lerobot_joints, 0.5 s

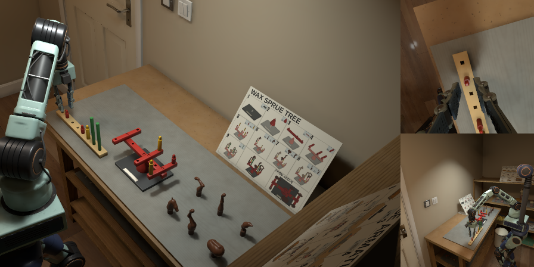R joints -50 50 21 79 -20 54 -24, 301 523 95, 1 0 -100, 99 16 1, 30. Torso joints 370. Base. Camera -68 -945 1164, 45 63 -63, 85 -53 8
{"j1.pos": -50.0, "j2.pos": 49.8, "j3.pos": 20.6, "j4.pos": 79.3, "j5.pos": -19.9, "j6.pos": 54.4, "j7.pos": -23.7, "grip.pos": 22, "t1.pos": 369.7, "forward.pos": 0.0, "left.pos": 0.0, "turn_left.pos": 0.0}

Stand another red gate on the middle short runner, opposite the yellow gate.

{"j1.pos": -50.7, "j2.pos": 53.2, "j3.pos": 19.5, "j4.pos": 79.9, "j5.pos": -21.0, "j6.pos": 50.3, "j7.pos": -22.9, "grip.pos": 22, "t1.pos": 369.8, "forward.pos": 0.1, "left.pos": 0.3, "turn_left.pos": 0.0}
